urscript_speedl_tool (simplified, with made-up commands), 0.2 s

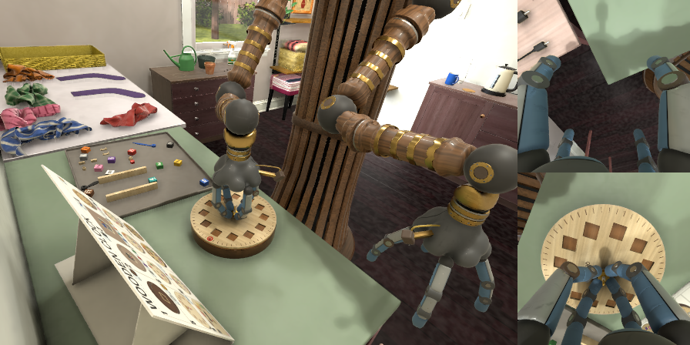R -12 543 633, 0 100 0, -84 1 -54, 17, tips 0 -18 178, 18 -2 178, 2 18 178, -18 2 179. L 412 497 406, 0 100 0, -87 0 50, 195, tips 0 110 179, 110 0 179, 0 -110 179, -110 0 179. Base. Camera 603, 6 54 84, 99 -10 0

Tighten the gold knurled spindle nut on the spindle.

right: speedl(in_tool([0.001, -0.005, 0.000, 0.04, -0.01, 2.02]), a=5)
right: rq_move(252)
right: set_thumb([0.000, 0.000, 0.000])
right: set_index([0.000, 0.000, 0.000])
right: set_middle([0.000, 0.000, 0.000])
right: set_ring([0.000, 0.000, 0.000])
left: speedl(in_tool([0.000, 0.000, 0.000, 0.00, 0.00, 0.00]), a=5)
left: rq_move(0)
left: set_thumb([0.000, 0.000, 0.000])
left: set_index([0.000, 0.000, 0.000])
left: set_middle([0.000, 0.000, 0.000])
left: set_ring([0.000, 0.000, 0.000])
set_base([0.000, 0.000, 0.00])
